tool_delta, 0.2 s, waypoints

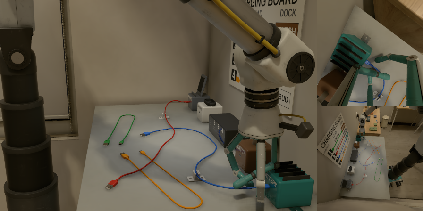R 209 352 578, 10 99 8, -97 12 -22, 51, tips 0 53 154, 19 11 177, -19 11 177. Base. Camera 362, 0 27 96, 100 0 0

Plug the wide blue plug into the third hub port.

R499505494500500500486t500451514i504502490m496503490 B500500500
